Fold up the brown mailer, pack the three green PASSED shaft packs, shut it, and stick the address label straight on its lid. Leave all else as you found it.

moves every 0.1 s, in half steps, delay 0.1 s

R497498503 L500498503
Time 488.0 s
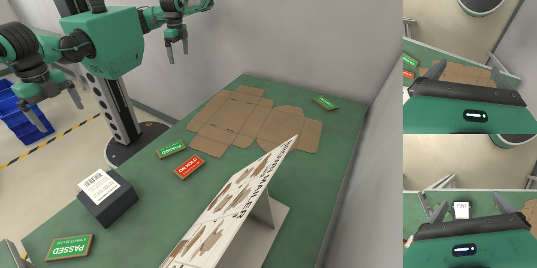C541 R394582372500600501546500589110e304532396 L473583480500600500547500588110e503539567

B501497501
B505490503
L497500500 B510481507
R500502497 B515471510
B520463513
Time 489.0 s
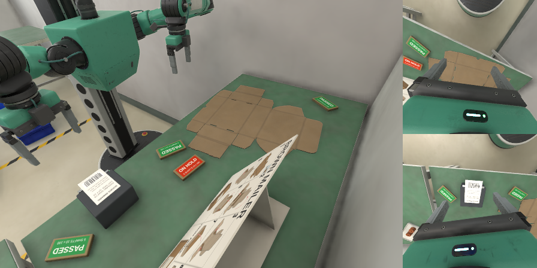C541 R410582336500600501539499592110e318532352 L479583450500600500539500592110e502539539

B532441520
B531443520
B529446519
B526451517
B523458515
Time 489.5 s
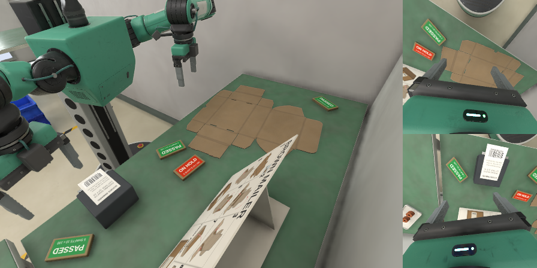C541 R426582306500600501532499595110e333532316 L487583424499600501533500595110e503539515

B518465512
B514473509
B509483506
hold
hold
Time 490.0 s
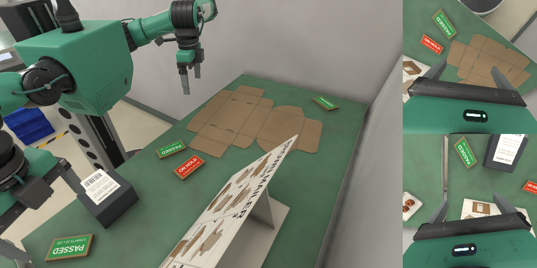C541 R433583293500600501529499596110e340532301 L490583413499600501530500596110e504539506

hold
hold
hold
hold
hold
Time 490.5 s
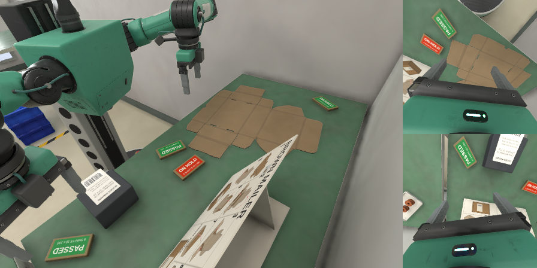C541 R433582294500600501529499596110e340532301 L490583414499600500530500596110e504539505

hold
hold
hold
hold
R497500503
R497504503501502498500
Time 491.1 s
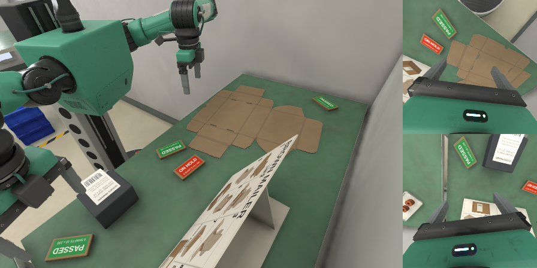C541 R432582294500600501529499596110e340532301 L490583414499600500530500595110e504539505

R496510502504506498500
R496516499505508497500e499528492
R497526500507510498500e499538489
R500532503510512498500e500546487
R502538507511514496500e501556486
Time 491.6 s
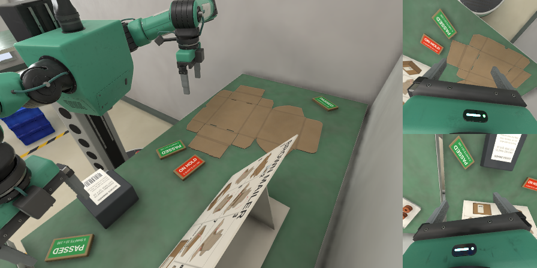C541 R432588294502600507537493593110e339540299 L490583414499600500530500595110e504539505

R507544511513516497500e505564484
R515550517513516497500e514570483
R523556526514516499500e522578482
R532556534517514498500e528580481
R541556541516512500500
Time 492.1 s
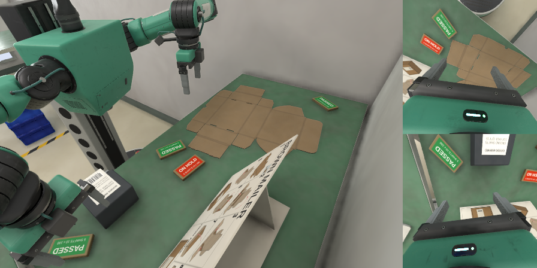C541 R438603299506598519549480585110e342558295 L490583414499600500530500595110e504539505

R551554552516510500500e552580483
R560550562514508501500e563574486
R569540571512506502500e576564489
R574532580509504502500e590558493
R576526587506500505500e593546496
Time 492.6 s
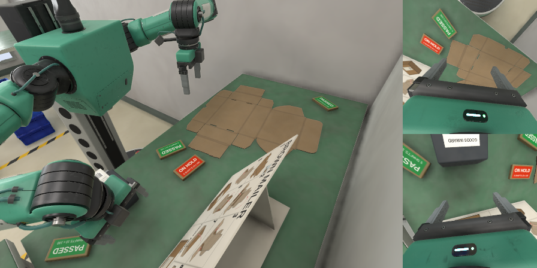C541 R453614314506595530555472579110e355573292 L490583414500600500530500595110e504539505

R575520592e602534501
R575510592499498504500e604524505
R571502594496496505500e611510510
R567494593492496504500e610496514
R559490589490496502500e604484518
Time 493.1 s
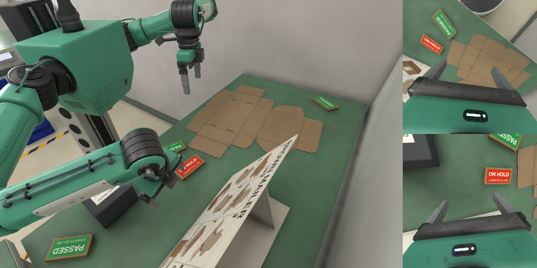C541 R475618340500596529554476580110e388580294 L490583414499600500530500595110e504539505

R553486584487496503500e597476520
R546484576484496500500e592466523
R540484568483498499500e581464524
R532484559483498499500e574460526
R527484550483498499500e564462526
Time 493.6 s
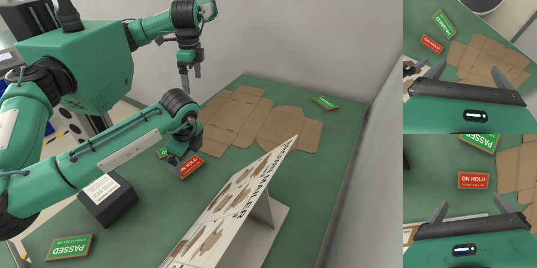C541 R486615358498599516553487584110e407573299 L490583414499600500530500596110e504539505

R523482542484498497500e558460527
R518484535486500499500e548462523
R513488529488500498500e538474520
R511488522491500498500e527476517 Le502494501
R506496515493500499500e520484514
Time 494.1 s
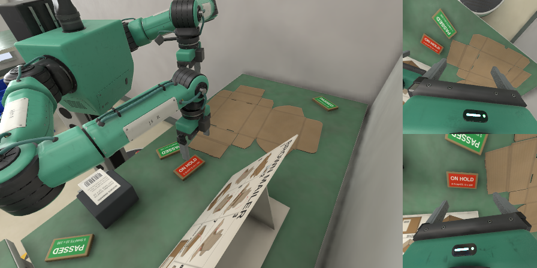C541 R492612368499600502552499586110e422562305 L490583414499600500530500595110e504538505

R504494508496500499500
hold
hold
hold
hold
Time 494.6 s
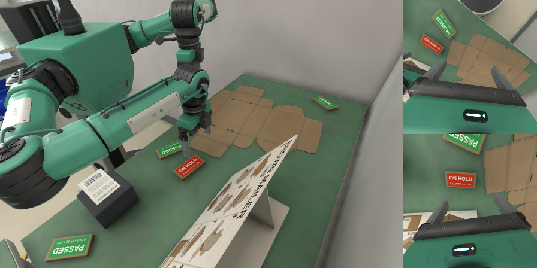C541 R492611369500600500552500586110e423561306 L490583414500600500530500596110e503539505

hold
hold
R497498503
hold
R497496503
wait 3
R512498507498500499486e515492510 L514504514500502500496e504498514
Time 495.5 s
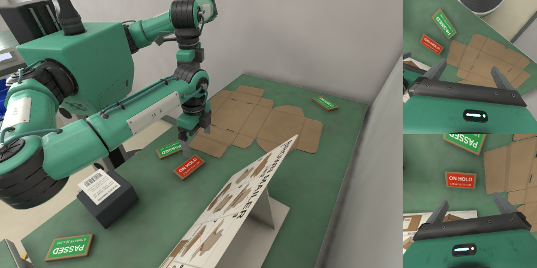C541 R492611369500600500552500586110e423561306 L490583414499600500530500595110e503539505

R527500514498500499464 L533512529500502500486e507508529
R542506524 L556522548500504500500e508520548
R551514529500500500471 L575532560500506500489
R560520531 L584530565498506499500
R563526533500498500478 L584534565500506500489
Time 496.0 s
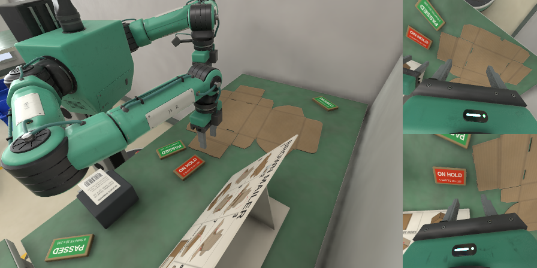C541 R504614374500600500552500586053e433561313 L506589426499600500534500594085e505544519

R565534537 L583534562500506500500
R565542537500500497478 L585536561501506498490
R562546535 L583538560500506497500e496524543
R556546530500500500489 L583540557500506500486e495522537
R542540521500500500500 L584540558500506500500
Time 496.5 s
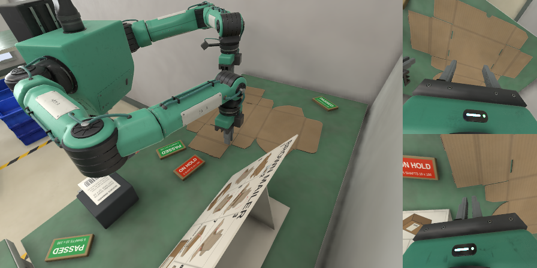C541 R520624383500600500551500586000e444566324 L527599441500600500539500592054e504551530

R530532514 L583542557501506498489
R514518509500500497500 L582544554500506497500
L582544554500506497489
L582546554501506498500
L582546554500506500490e501524498
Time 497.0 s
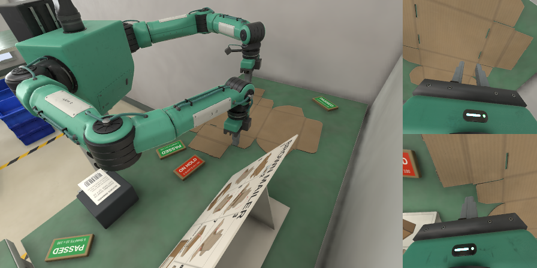C541 R525630386500600500551500586000e450569331 L552612458500600500545500589028e503559537

R498498499 L581550553498506499500e505522491
L581550553500506497491e506526487
L578552550501506498500e506526477
L575550548501506498492
L559540538500506497500
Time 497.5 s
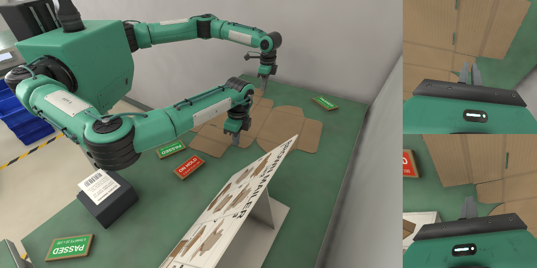C541 R525630386500600500551500586000e450569331 L572625471499600500549500587000e504564535

L540524527498504499500
L518510512
hold
hold
L497496497501500498500
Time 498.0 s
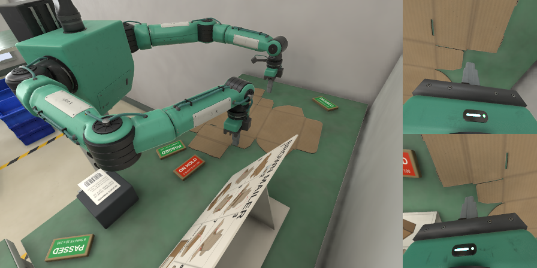C541 R525630386500600500551500586000e449569330 L580630476500600499551501586000e505568532

L497498500
hold
R498498499 L496496499
hold
R497498497
hold
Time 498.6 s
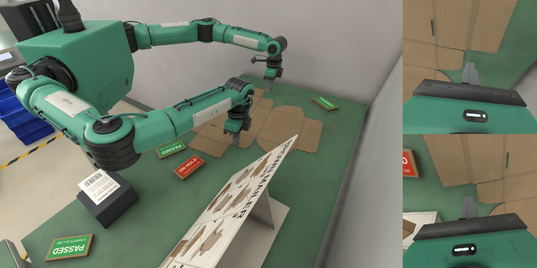C541 R525630386500600500551500586000e450569331 L580630476500600500551500586000e505568532

hold
hold
R500506500500496500500 L497506500500504500500
R501516498500492500500e505502507 L498516499500508500500
R501528498500488500500 L501526498500510500500
R503534497500486500500 L503530500500512500500
